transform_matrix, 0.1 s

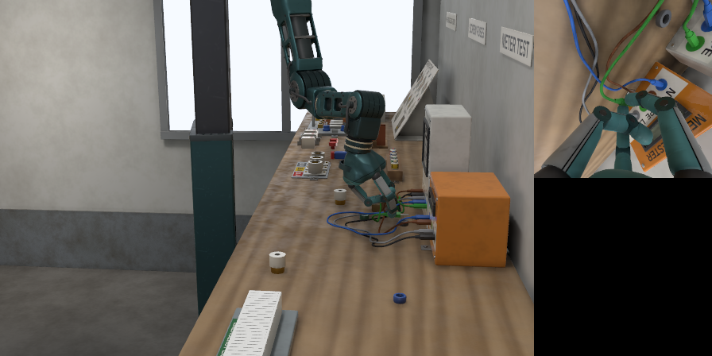R 275 -393 923, 48 -11 -87, 85 -19 49, 19, tips 0 29 105, 11 6 149, -10 6 150. Base. Camera -57 -1872 1398, 4 97 -25, 100 -5 -2
matrix: 0.217 0.849 0.482 0.275 0.976 -0.186 -0.111 -0.393 -0.004 0.495 -0.869 0.923; gripper: 0.019; thumb: 0.000 0.029 0.105; index: 0.011 0.006 0.149; middle: -0.010 0.006 0.150
base: 0.000 0.000 0.000

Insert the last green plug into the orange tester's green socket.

matrix: 0.199 0.857 0.475 0.283 0.980 -0.174 -0.098 -0.412 -0.001 0.484 -0.875 0.917; gripper: 0.016; index: -0.008 -0.005 0.136; middle: 0.008 -0.005 0.136
